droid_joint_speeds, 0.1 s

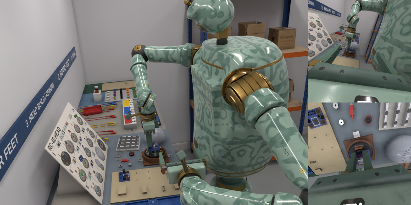R joints 99 39 -127 129 -132 73 -106, 321 -170 84, 2 -1 -100, 2 -100 1, 19. L joints -21 60 -10 129 158 -60 93, 243 144 208, 2 -100 -1, -100 -2 0, 110. Torso joints 376. Base. Camera 380 923 718, -8 -92 -37, -99 11 -7

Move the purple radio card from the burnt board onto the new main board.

[-0.04, 0.01, -0.02, -0.02, -0.04, -0.03, 0.01, 0.87, 0.00, 0.00, 0.00, 0.00, 0.00, 0.00, 0.00, 0.00, 0.000, 0.000, 0.000, 0.00]
